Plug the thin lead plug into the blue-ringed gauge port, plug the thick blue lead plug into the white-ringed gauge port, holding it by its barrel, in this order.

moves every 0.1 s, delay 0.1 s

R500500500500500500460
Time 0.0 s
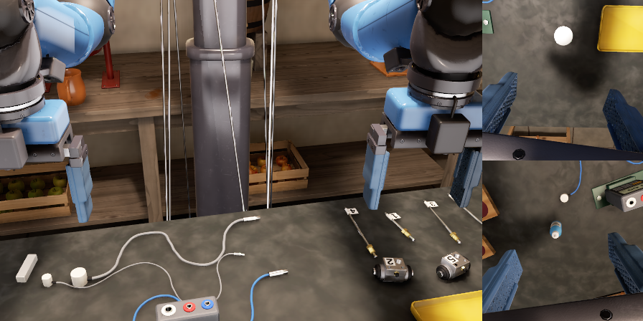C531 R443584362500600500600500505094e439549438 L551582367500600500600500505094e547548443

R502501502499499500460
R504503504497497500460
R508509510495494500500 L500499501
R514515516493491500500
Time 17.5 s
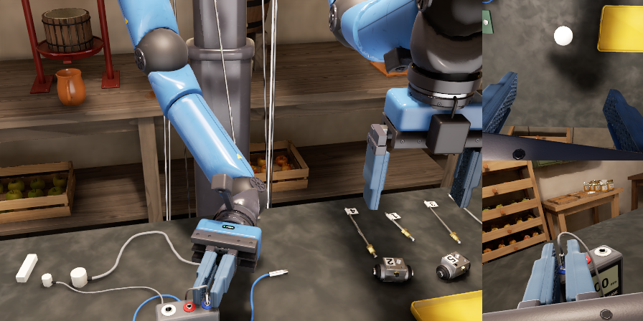C531 R489619364476500403403499524012e463575475 L551582367500600500600500505094e547548443

R501497502
R501493502
R500489502
R500488501
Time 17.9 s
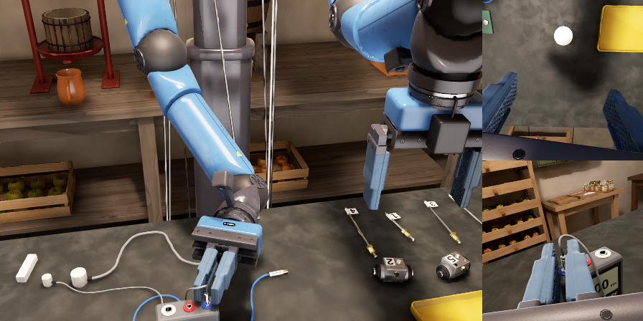C531 R489617364476500403403500524012e462576477 L551582367500600500600500505094e547548443

R500492501
hold
hold
R500500500499500500487
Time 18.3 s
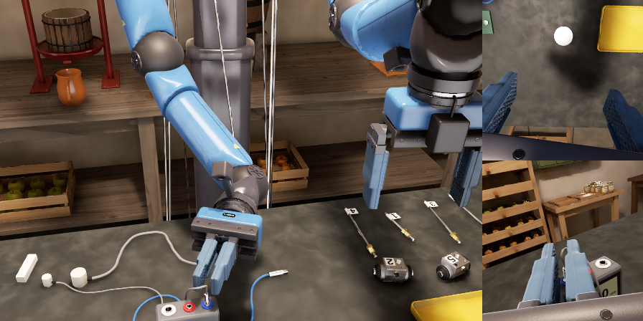C531 R489614365476500403403500524012e461577479 L551582367500600500600500505094e547548443

hold
hold
hold
R500499500
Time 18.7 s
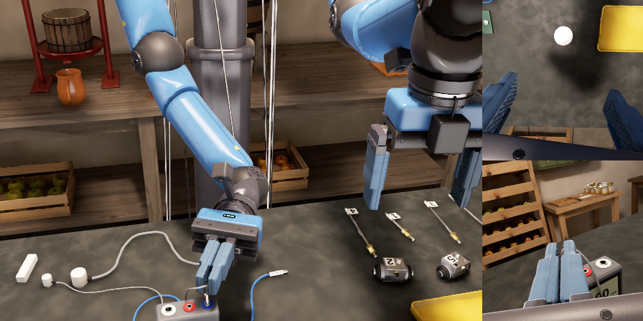C531 R489614365476499403403500524001e461577479 L551582367500600500600500505094e547548443

hold
hold
hold
R500500500
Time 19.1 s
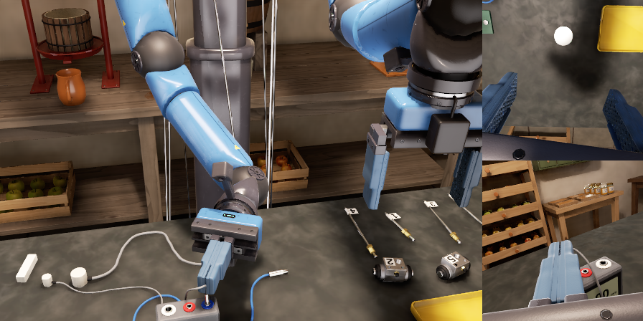C531 R489614365476499403403500524000e461577479 L551582367500600500600500505094e547548443

R500501500
R500503500
R500504501
R500506501
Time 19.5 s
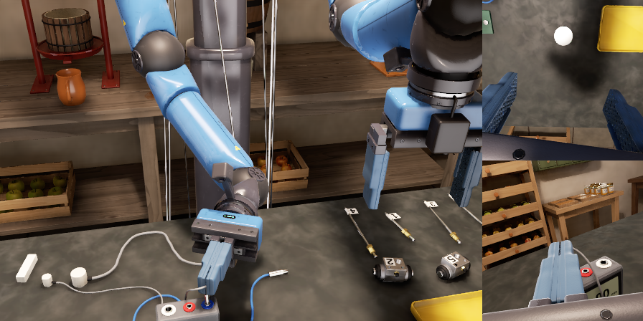C531 R489614365476499403403500524000e461577478 L551582367500600500600500505094e547548443

R500507500
R499509500
R499510500
R499512500
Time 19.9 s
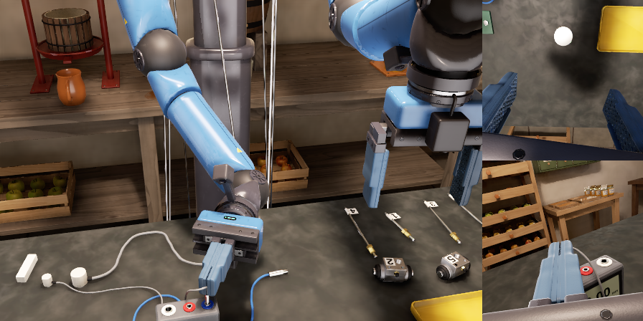C531 R489615365476498403403500524000e462576477 L551582367500600500600500505094e547548443

R498513501
R499512501
hold
hold
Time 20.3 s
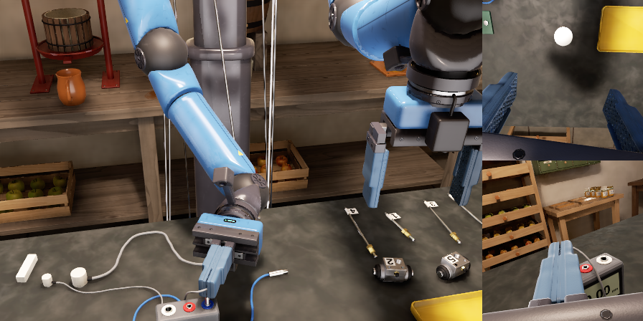C531 R489616365476496403403500524000e463575475 L551582367500600500600500505094e547548443

hold
R499506500
R499501500504500500519
R499500500
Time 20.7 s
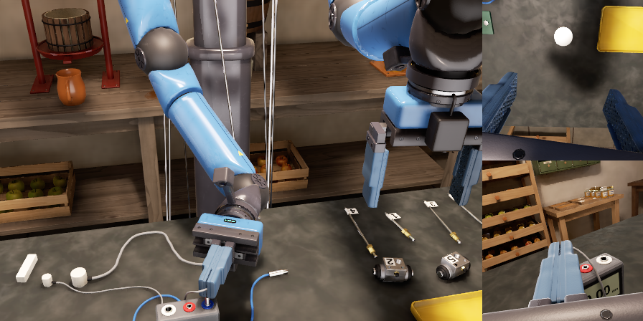C531 R489616365476497403403500524000e463575476 L551582367500600500600500505094e547548443

hold
hold
hold
hold
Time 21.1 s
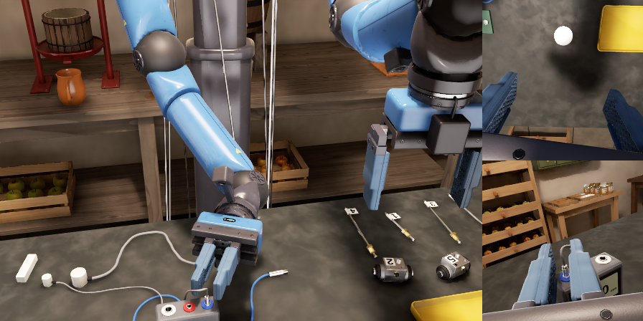C531 R489616365476499403403499524019e462576478 L551582367500600500600500505094e547548443

hold
hold
R502498507
R503496514500500499500
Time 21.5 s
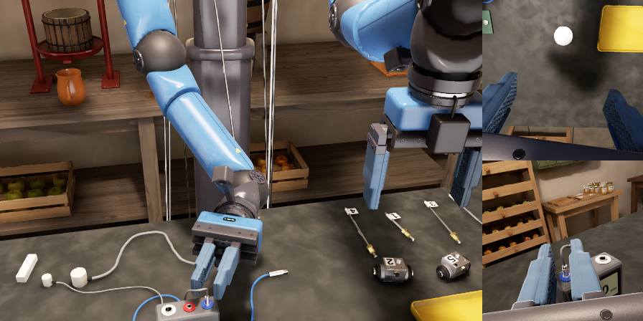C531 R489615365476500403403499524019e462576478 L551582367500600500600500505094e547548443

R505496520501501496500
R506496523502503493511
R506499521503504489500
R505502516504505486500
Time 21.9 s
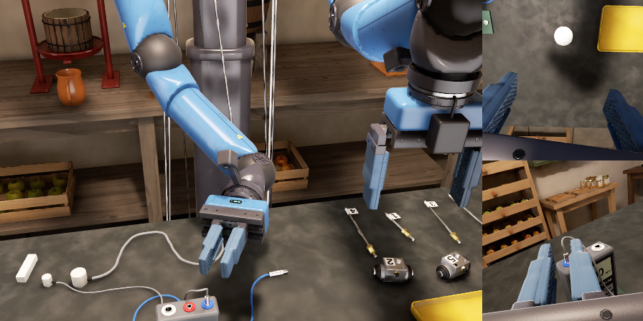C531 R491614374473504404404507527019e459580485 L551582367500600500600500505094e547548443

R505504513506505485500
R507506513507505485500
R507507513507505485500
R507507513508505485500
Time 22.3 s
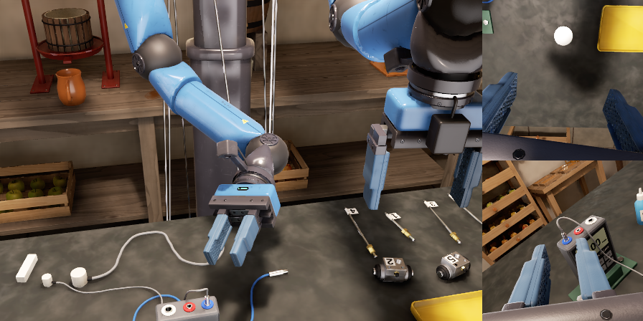C531 R494616380469520407410526536030e459581489 L551582367500600500600500505094e547548443

R507506514509505485500
R508506514509504485500
R508507514509504486500
R508507513510504487500
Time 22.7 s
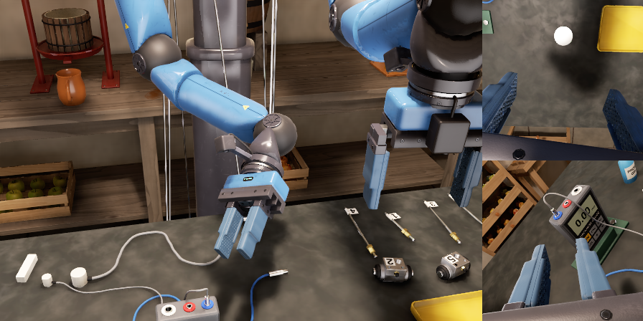C531 R498620386470539413421540546030e458582491 L551582367500600500600500505094e547548443

R509507513510504486500
R509508513511504486500
R509508514511503487500
R508508514512503488500
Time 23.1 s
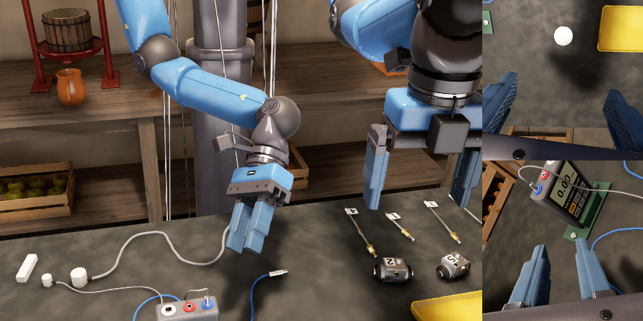C531 R501623392474556422432546556030e458582492 L551582367500600500600500505094e547548443

R508509514513503488500
R509509513513502488500
R508510513513502489500
R508511513513502489500
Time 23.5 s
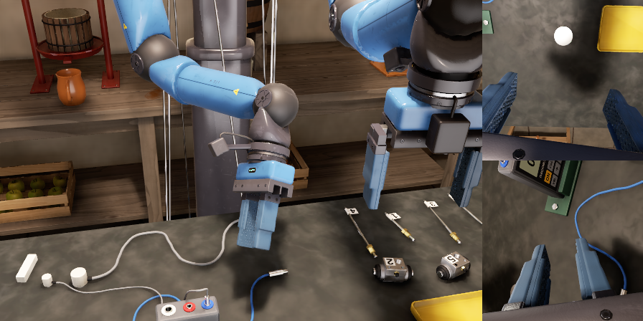C531 R505627399485576437444546569030e457582492 L551582367500600500600500505094e547548443

R508511513514502490500
R507512512515502491500
R507512511515502491500
R506512512516503492500
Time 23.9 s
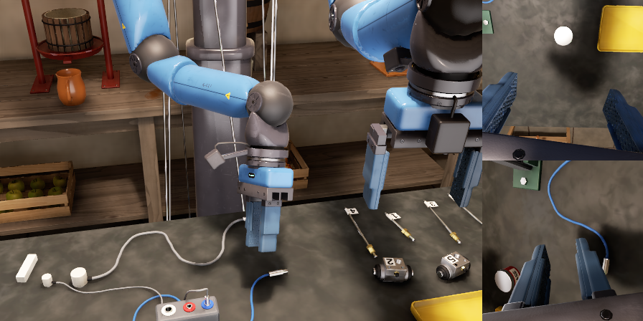C531 R509633404496589456453537580030e457582490 L551582367500600500600500505094e547548443

R505512511516503493500
R506512510516502493500
R505512510516502493500
R505511510516502494500
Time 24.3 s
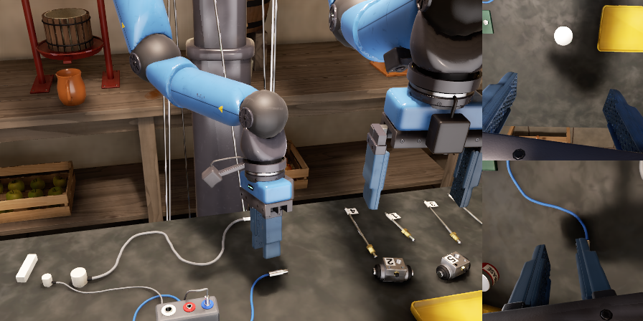C531 R512638409505598479460521589030e458580485 L551582367500600500600500505094e547548443

R504509509516502495500
R503507508514502495500
R503506506510501496500
R502503504507501498500
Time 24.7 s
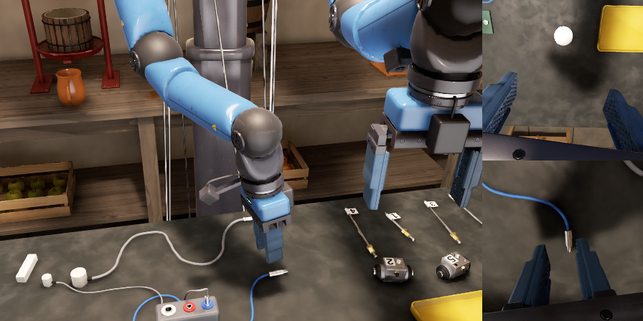C531 R513642413513599501464504593030e460577478 L551582367500600500600500505094e547548443

R501501503
R500500501
hold
hold
R501504500499501502500
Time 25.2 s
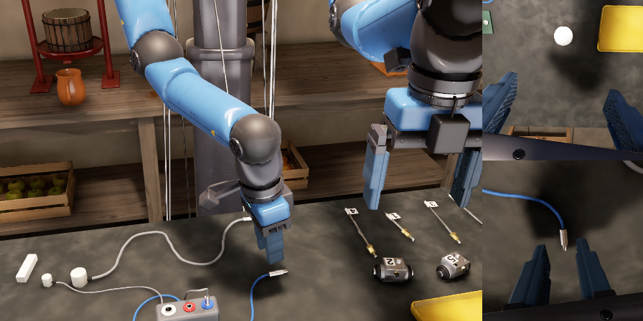C531 R514643413514599505464500593030e461576476 L551582367500600500600500505094e547548443

R502509501499503505500
R503514502498504507500
R503518503497505509500
R503519502497505507500
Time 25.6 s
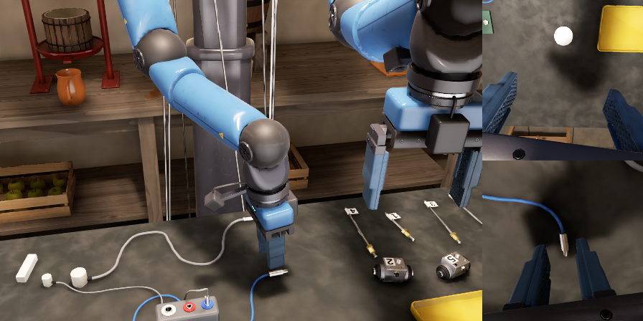C531 R514647414507600503468500595030e463575476 L551582367500600500600500505094e547548443

R502518501498503504500
R501515501
R500512500
R499508500
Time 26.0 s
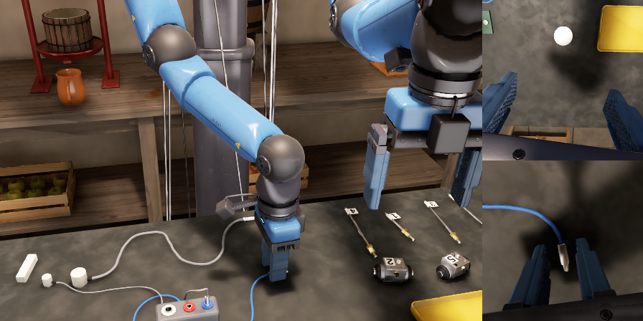C531 R516655414500600500472500596030e467573474 L551582367500600500600500505094e547548443

R500504500
hold
hold
R500501500
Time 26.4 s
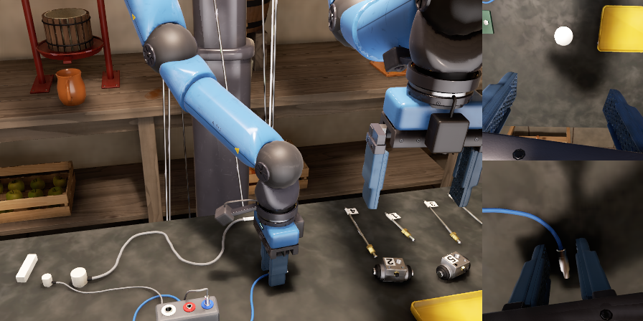C531 R515657414500600500472500596030e468572473 L550582367500600500600500505094e547548443

R500501500500500500477
hold
hold
hold
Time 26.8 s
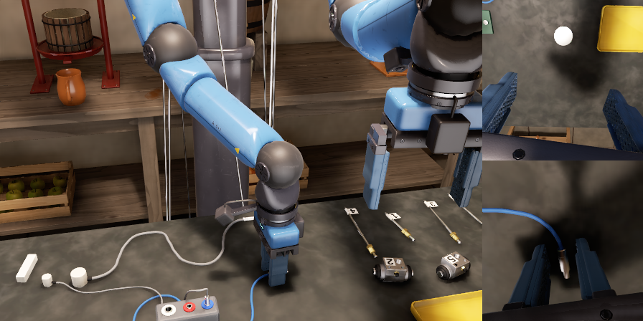C531 R515657414500600500472500596030e468572473 L551582367500600500600500505094e547548443

hold
hold
hold
R500501500500500500497
hold
